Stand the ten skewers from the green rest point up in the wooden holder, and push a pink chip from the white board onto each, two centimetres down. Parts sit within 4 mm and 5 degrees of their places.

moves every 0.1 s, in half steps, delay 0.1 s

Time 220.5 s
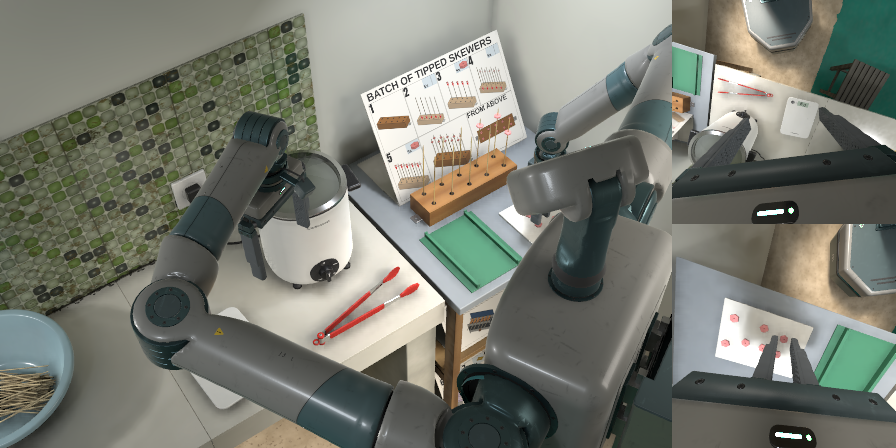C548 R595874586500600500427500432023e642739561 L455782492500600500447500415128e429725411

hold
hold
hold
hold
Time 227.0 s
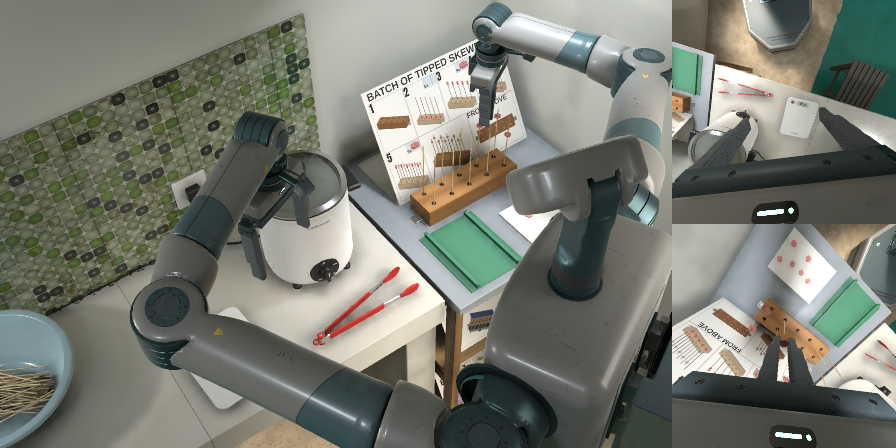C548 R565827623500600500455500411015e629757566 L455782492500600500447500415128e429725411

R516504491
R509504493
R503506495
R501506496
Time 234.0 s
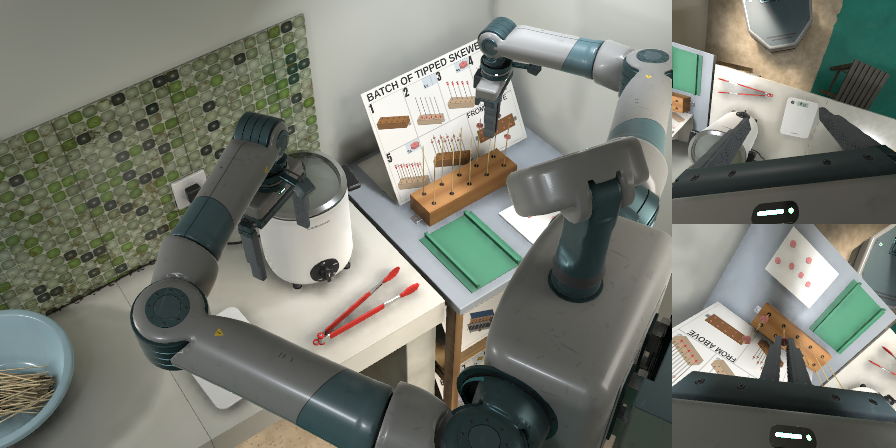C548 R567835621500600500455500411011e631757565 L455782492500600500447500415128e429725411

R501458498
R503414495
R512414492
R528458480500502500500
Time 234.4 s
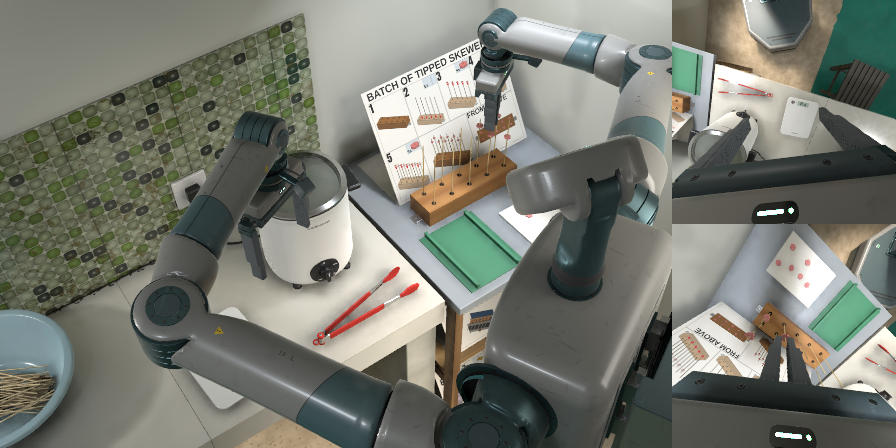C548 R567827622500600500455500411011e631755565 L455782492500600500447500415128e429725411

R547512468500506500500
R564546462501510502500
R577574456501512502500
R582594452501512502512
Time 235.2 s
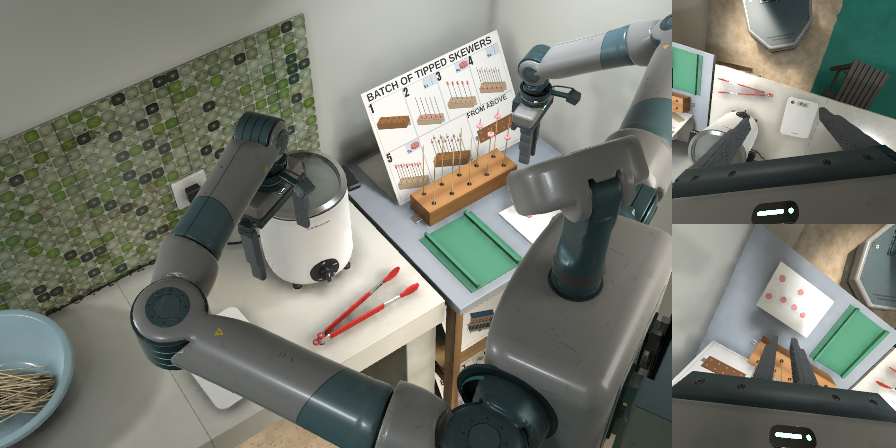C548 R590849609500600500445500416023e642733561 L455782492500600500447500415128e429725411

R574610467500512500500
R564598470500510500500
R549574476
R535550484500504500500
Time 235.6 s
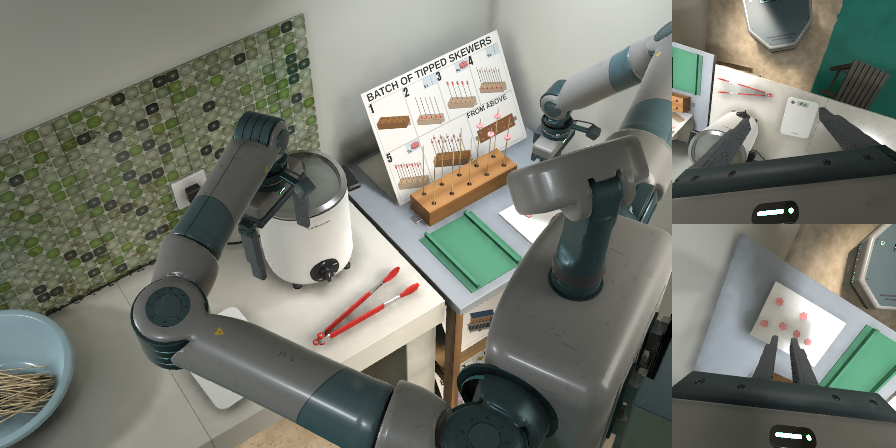C548 R602868604500600500439500420023e642738561 L455782492500600500447500415128e429725411

R518526491
hold
hold
hold
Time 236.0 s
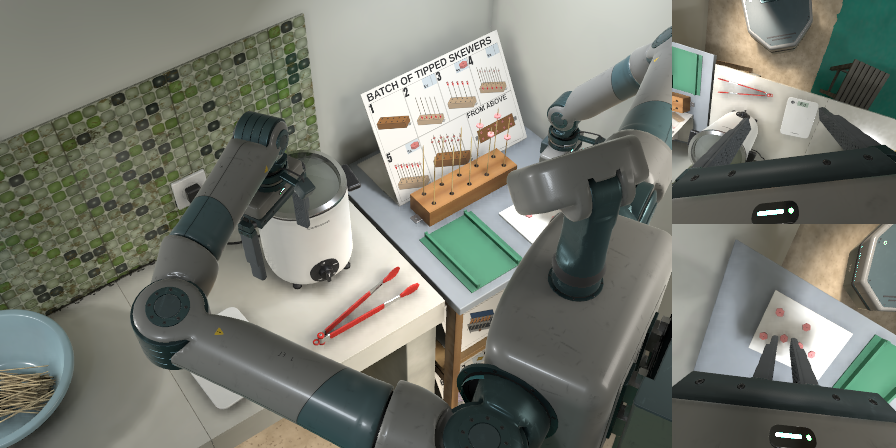C548 R605874603500600500439500421023e642741561 L455782492500600500447500415128e429725411

hold
hold
hold
hold
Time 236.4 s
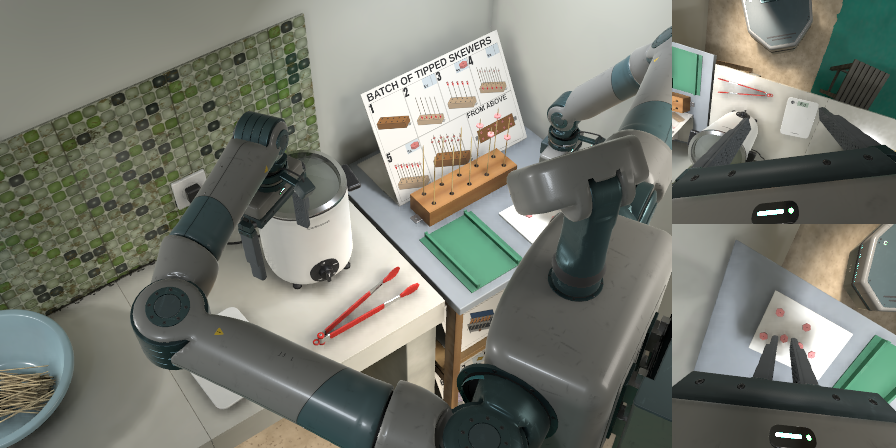C548 R605874603500600500439500421023e642741561 L455782492500600500447500415128e429725411

R501504498500504500500
R501512496500508500500
R501522496502508499500
R501526496502508499500
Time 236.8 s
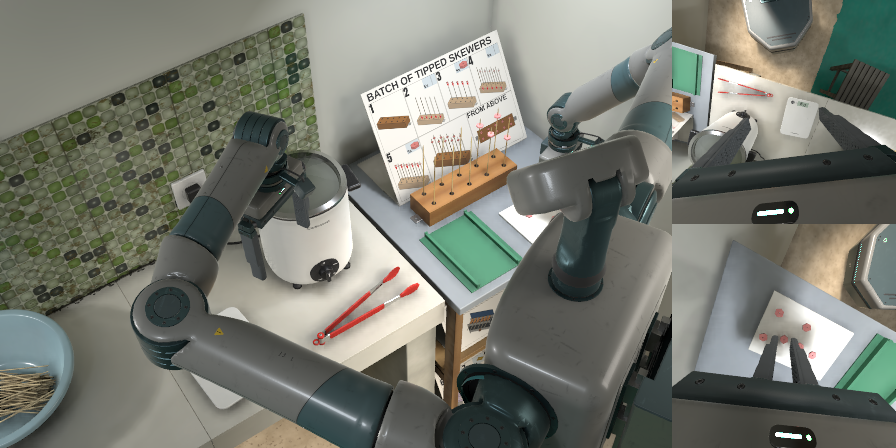C548 R605875603500600500436500423023e642742561 L455782492500600500447500415128e429725411

R501524498
R501518498
hold
hold
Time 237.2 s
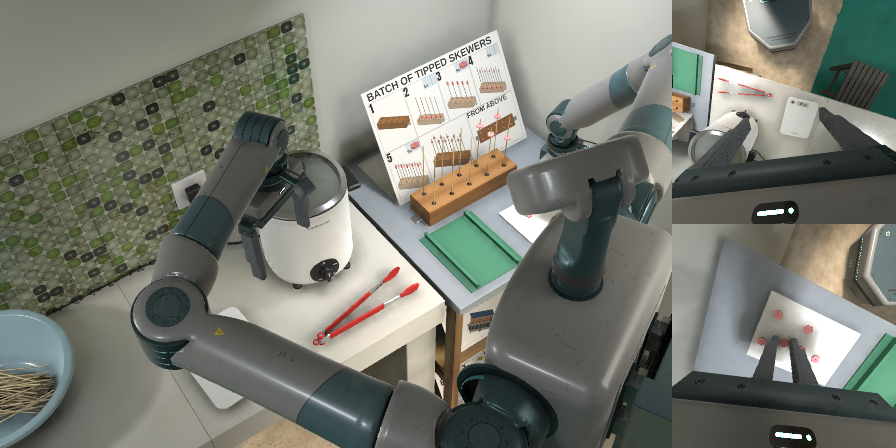C548 R605879603500600500434500425023e642746561 L455782492500600500447500415128e429725411

R499498498
R499498498500500500496
hold
R501498498500500500496
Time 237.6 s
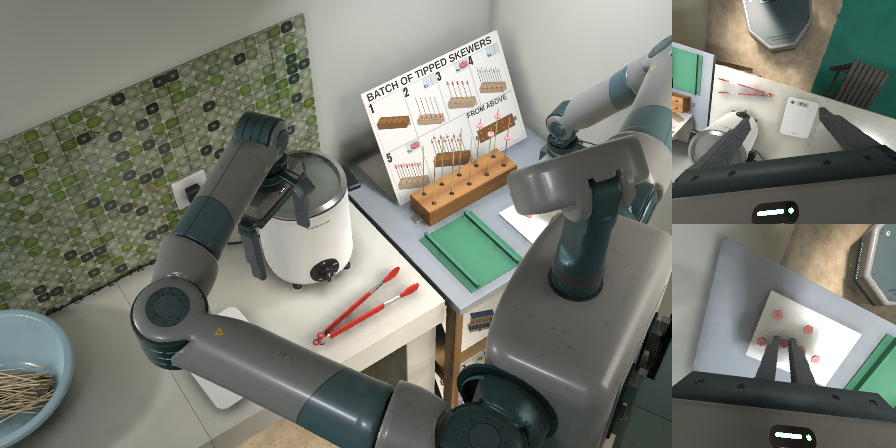C548 R605880603500600500434500425019e642747561 L455782492500600500447500415128e429725411

hold
R501498498500500500496
hold
R499496498500500500496
R499496498500500500505
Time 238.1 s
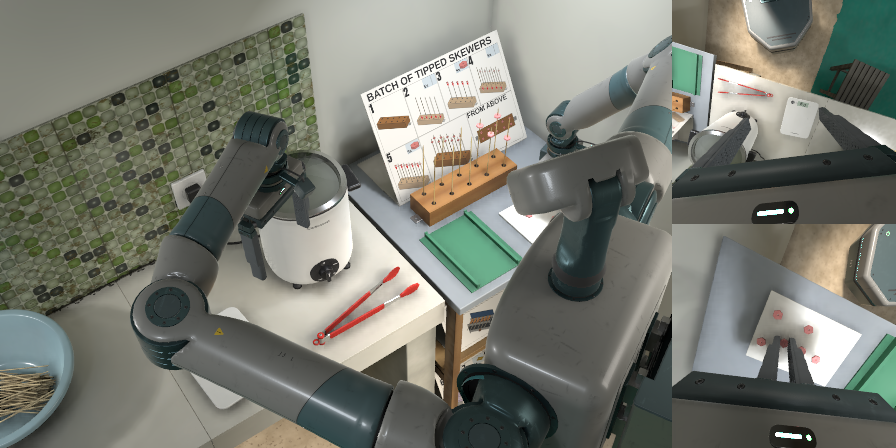C548 R605880603500600500434500425015e642747561 L455782492500600500447500415128e429725411

hold
R501498498
hold
hold
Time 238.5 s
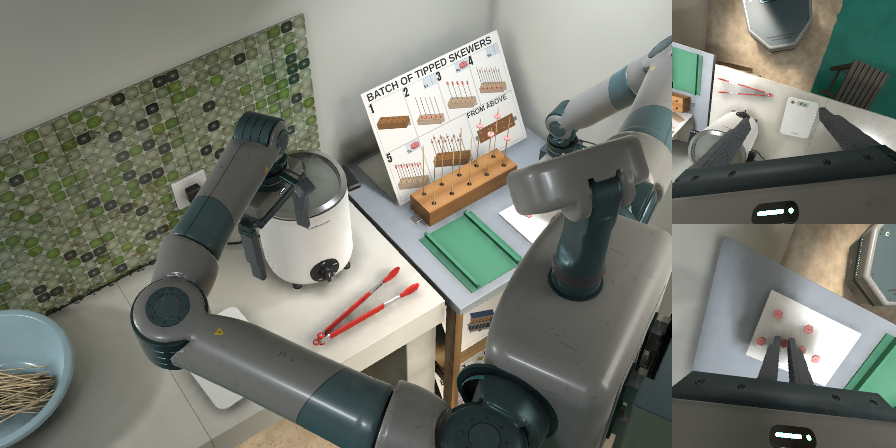C548 R605880603500600500434500425014e641747561 L455782492500600500447500415128e429725411

hold
hold
hold
hold
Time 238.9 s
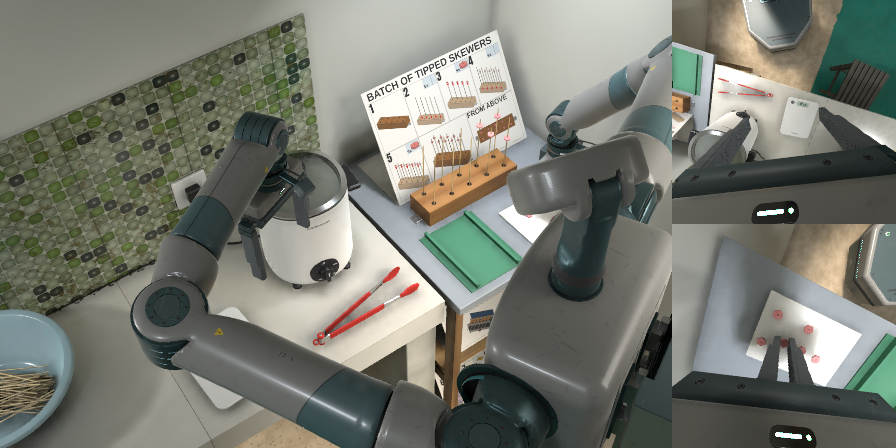C548 R605880603500600500434500425014e641747561 L455782492500600500447500415128e429725411

hold
hold
hold
hold
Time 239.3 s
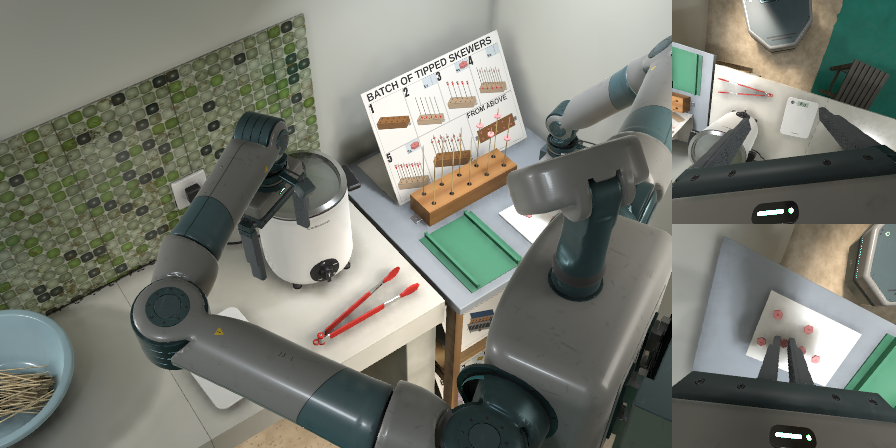C548 R605880603500600500434500425014e641747561 L455782492500600500447500415128e429725411

hold
hold
hold
hold
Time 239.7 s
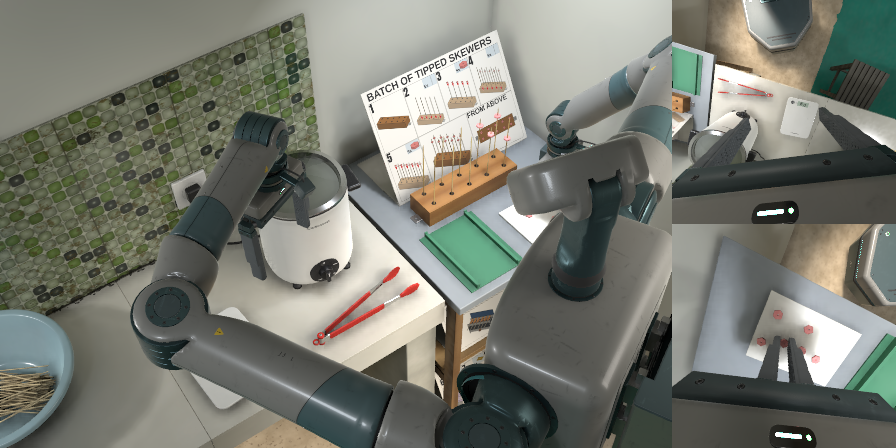C548 R605880603500600500434500425014e641747561 L455782492500600500447500415128e429725411

hold
hold
hold
R499490496
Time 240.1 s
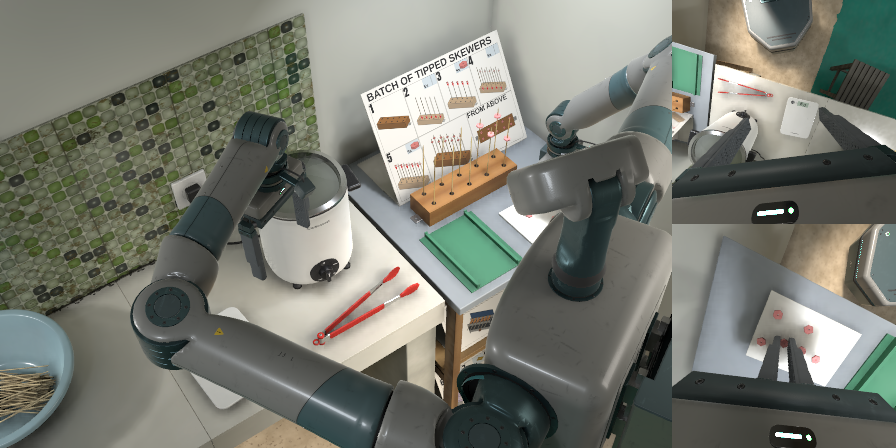C548 R605880603500600500434500425014e641747561 L455782492500600500447500415128e429725411

R497480497
R490460501502502501500
R476442503503504503500
R459418509504506505500
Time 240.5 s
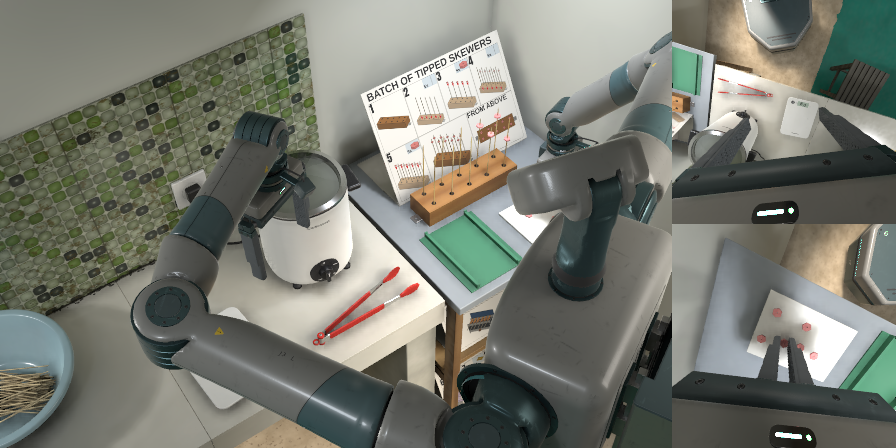C548 R604876603500600501434500425014e642744561 L455782492500600500447500415128e429725411

R442400510502508508500
R430384515503510512500
R419378516505512511500
R417374515506512513500
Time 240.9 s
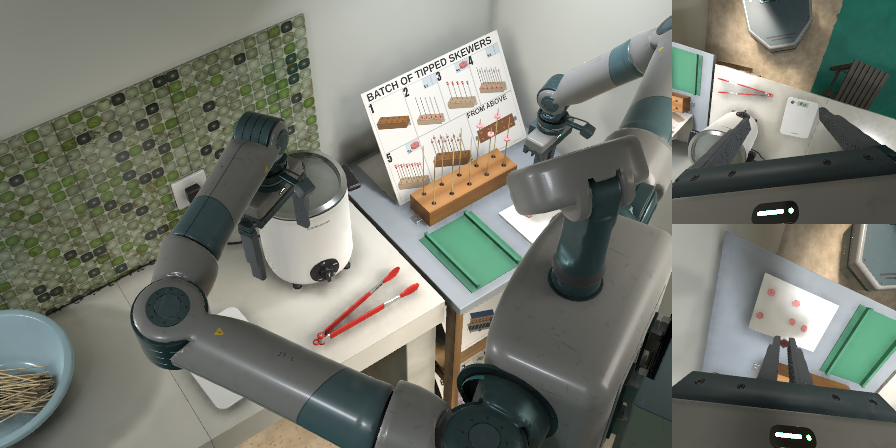C548 R594859606495600503430499428014e642734561 L455782492500600500447500415128e429725411

R415374515508512512500
R414378519508514514500
R409386525508514514500
R401402533505512511500
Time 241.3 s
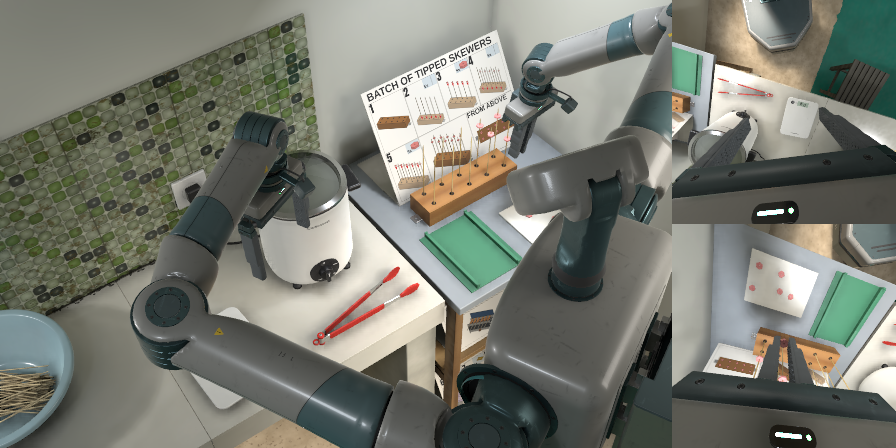C548 R579838609488599508425497434014e643724559 L455782492500600500447500415128e429725411

R396422543502510506500
R405450547497510497500
R419474545493508491500e428702534
R431490542490508486500e396698531
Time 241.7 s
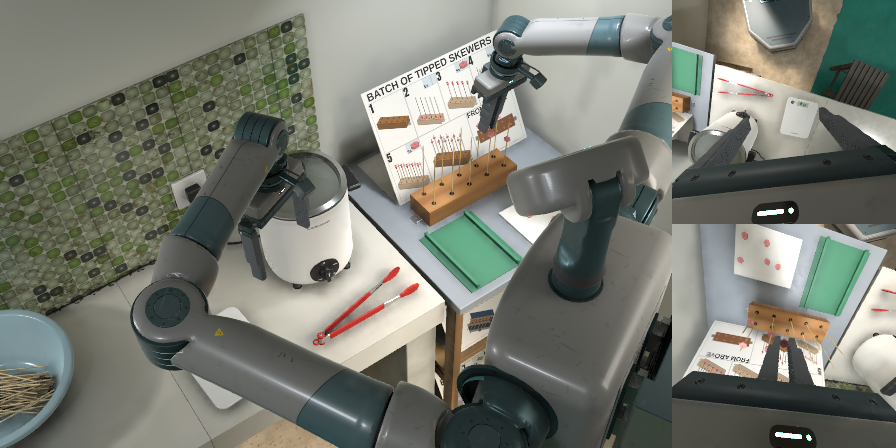C548 R562825617487599509421495439014e640736562 L455782492500600500447500415128e429725411

R436502538489506482500e363662531
R439508533488504480500e348620529
R452512521491502482500
R468510511
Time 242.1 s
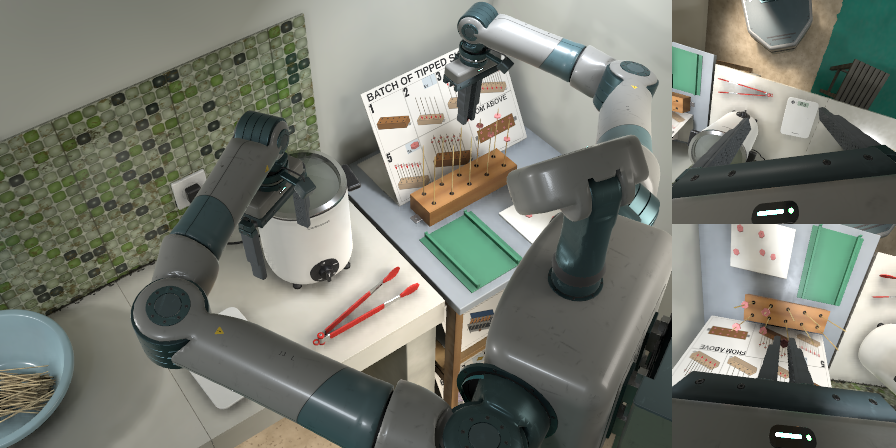C548 R551825624496600502418497442014e622765567 L455782492500600500447500415128e429725411

R488508501500500492500
hold
R503500497
hold
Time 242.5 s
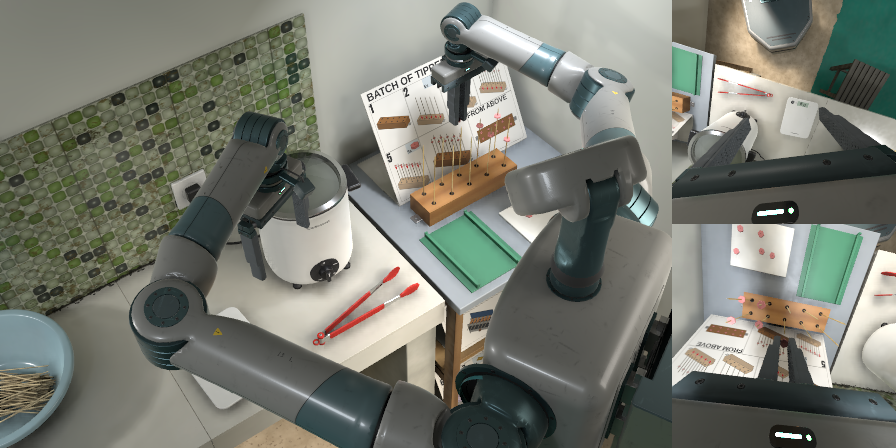C548 R548827625500600501418501442014e612769568 L455782492500600500447500415128e429725411

hold
hold
hold
hold
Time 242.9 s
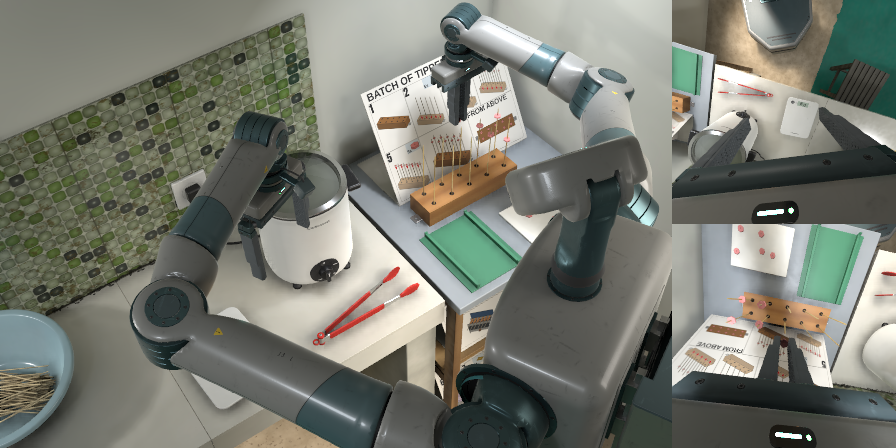C548 R548827625501600500418501442014e611769568 L455782492500600500447500415128e429725411

hold
R504498493
R507500488
R510504483
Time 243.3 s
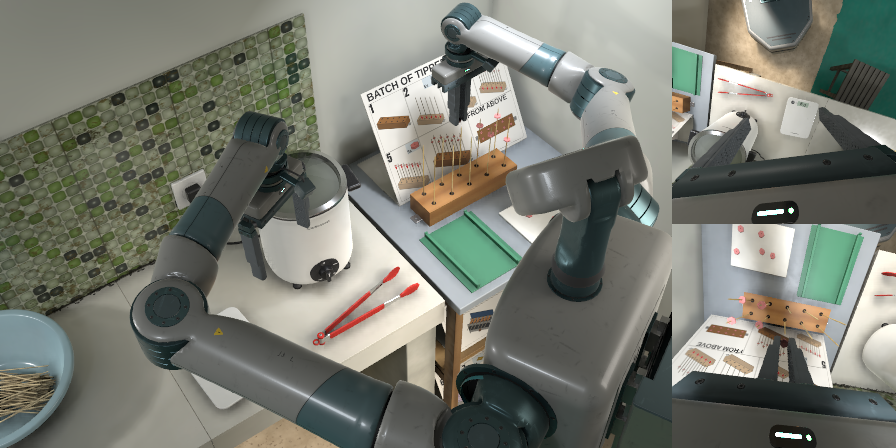C548 R548827625501600501418501442014e612769568 L455782492500600500447500415128e429725411

R513506480
R510506485
R506504490498500501500
R501504496
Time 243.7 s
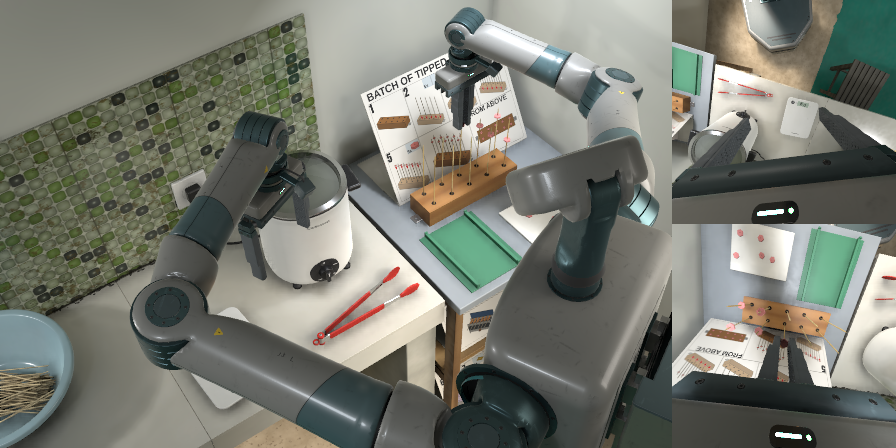C548 R550829622501600501418501442014e615769567 L455782492500600500447500415128e429725411

R501504496
R501504498
R501502498
hold
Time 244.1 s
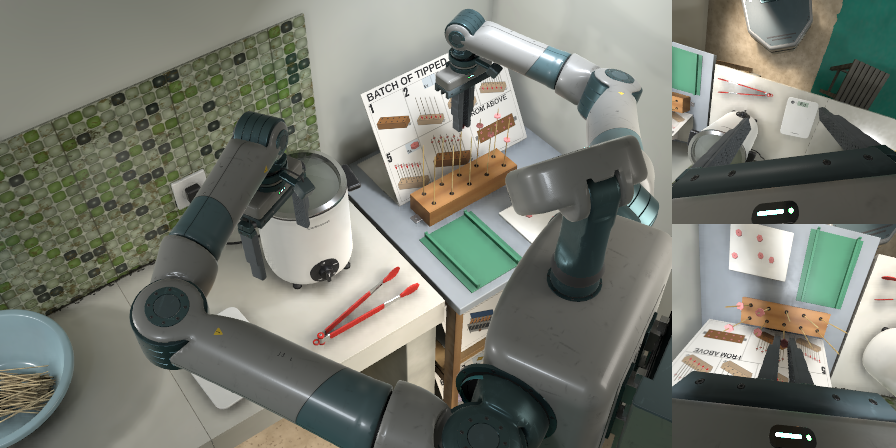C548 R550830622500600500418500442014e615769567 L455782492500600500447500415128e429725411

hold
R501498496
hold
hold
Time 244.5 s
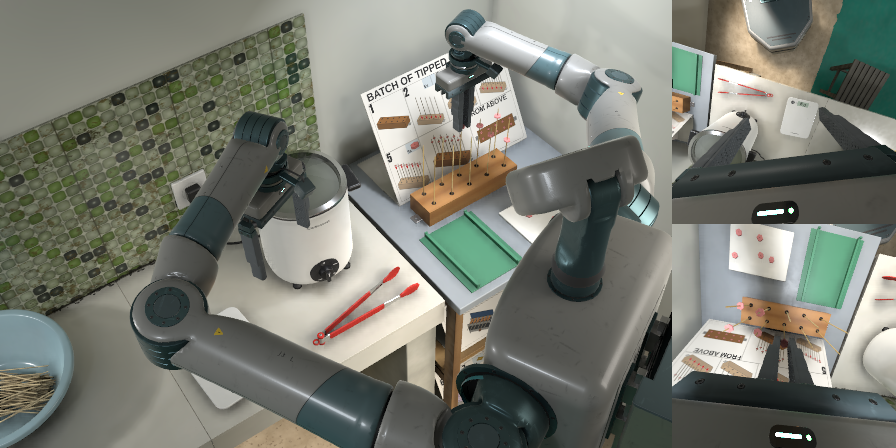C548 R550830622500600500418500442014e615769567 L455782492500600500447500415128e429725411

hold
hold
R499500496
R498504494
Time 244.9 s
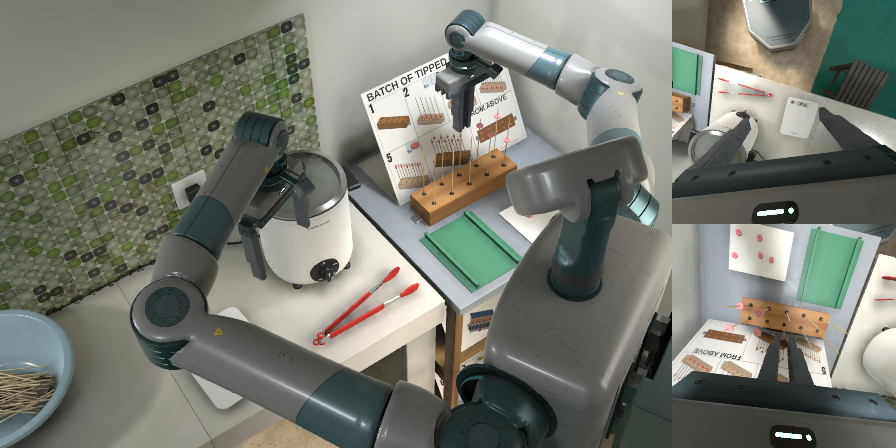C548 R550830622500600500418500442014e615769567 L455782492500600500447500415128e429725411

R498506494
hold
R502500499
R502498501
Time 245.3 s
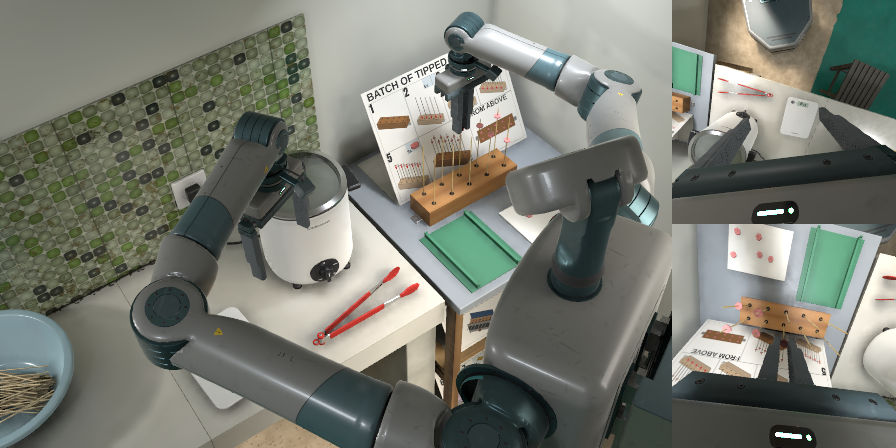C548 R550831622500600500418500442014e615770567 L455782492500600500447500415128e429725411

R502498501
R502498499501500502510
R501498498501500502509
R501498498
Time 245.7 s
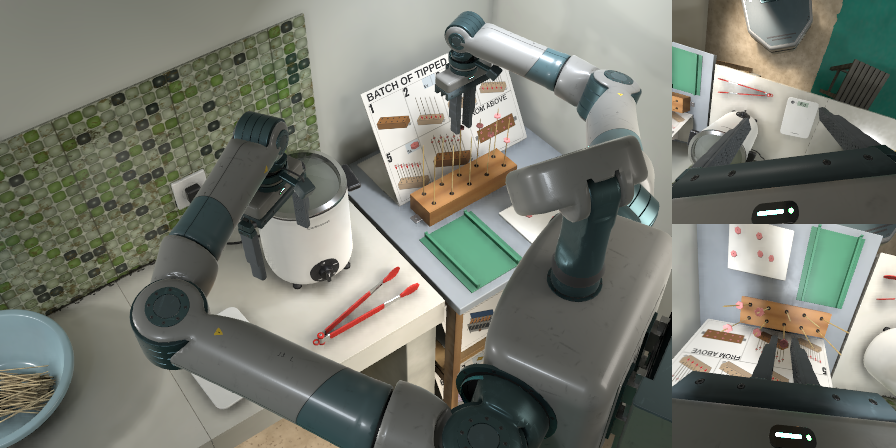C548 R550831623500600500418500442024e615770567 L455782492500600500447500415128e429725411

hold
R501496498
R501490498
R501484498
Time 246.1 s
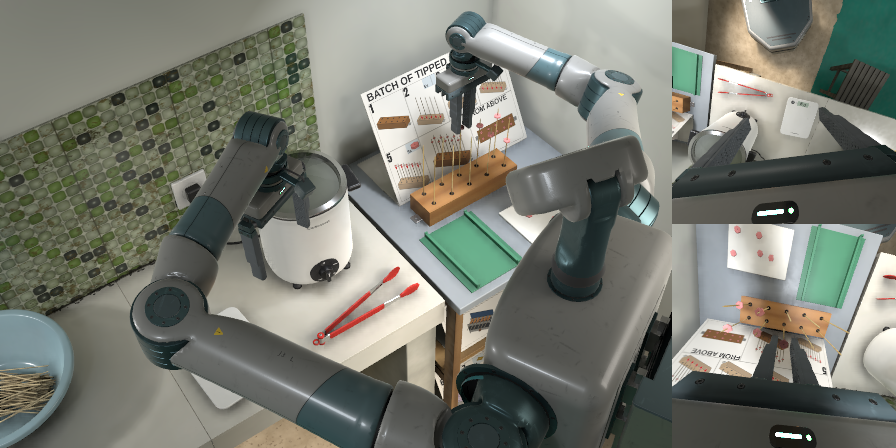C548 R550831623500600500418500442023e615770567 L455782492500600500447500415128e429725411

R501480498
R501480496
R501484496
hold
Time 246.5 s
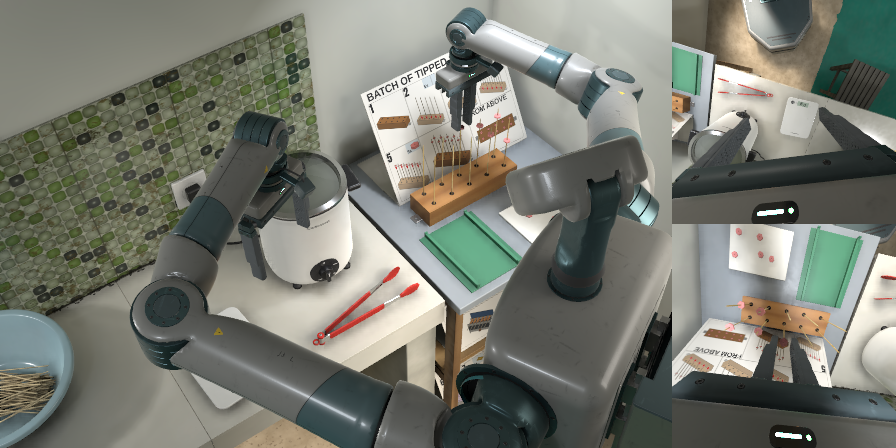C548 R550829623500600500418500442023e615769567 L455782492500600500447500415128e429725411

hold
hold
hold
hold
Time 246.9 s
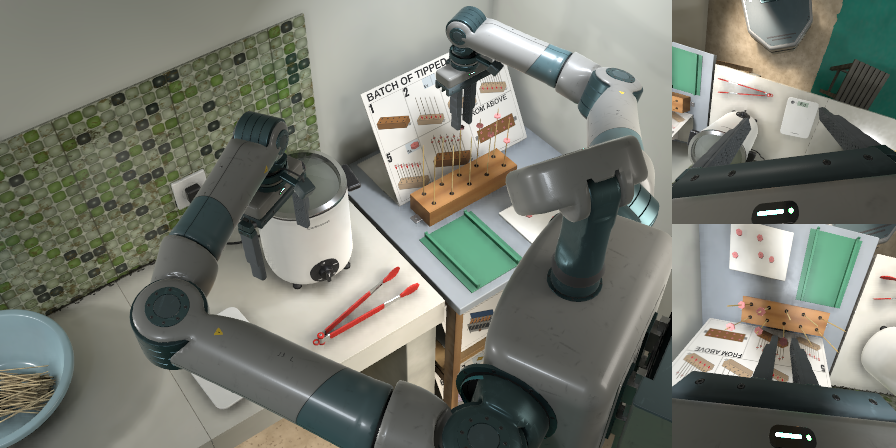C548 R550828623500600500418500442023e615769567 L455782492500600500447500415128e429725411

hold
hold
R501498498500500500488
hold
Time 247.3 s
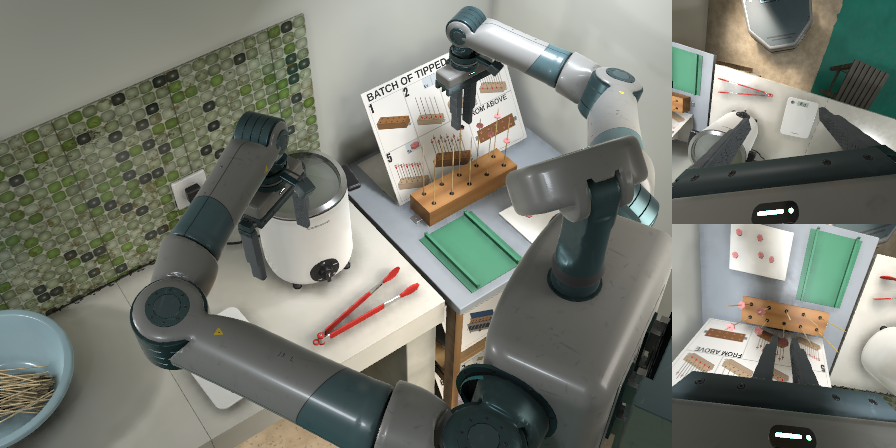C548 R550828623500600500418500442023e615769567 L455782492500600500447500415128e429725411

hold
hold
hold
R499502498
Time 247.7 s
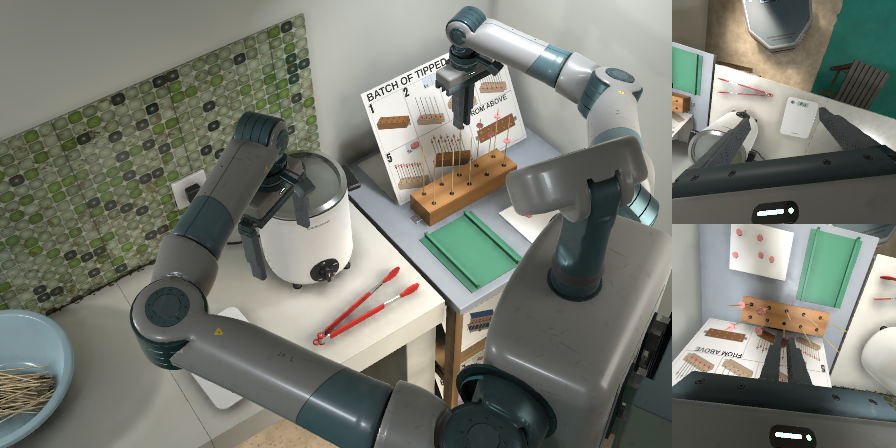C548 R550828623500600500418500442011e615769567 L455782492500600500447500415128e429725411

R498508501
R498516501
R499518498
R501518496
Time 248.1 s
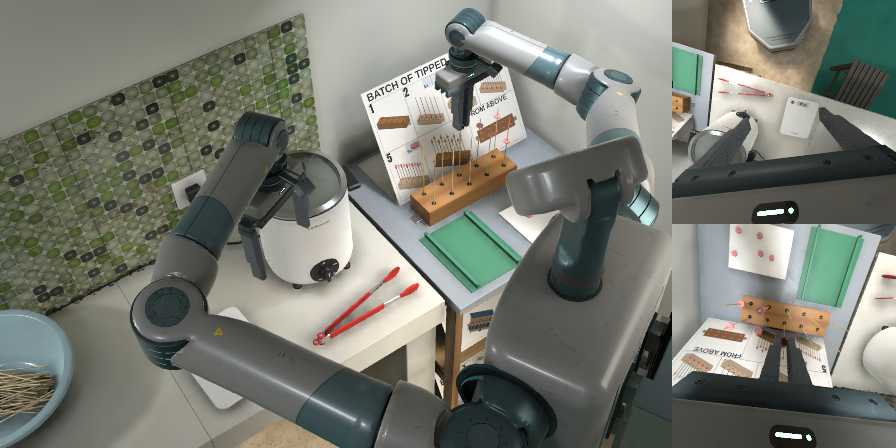C548 R550830623500600500418500442011e614770567 L455782492500600500447500415128e429725411

R503520495
R503524495
R503528495499500498500
R502532493
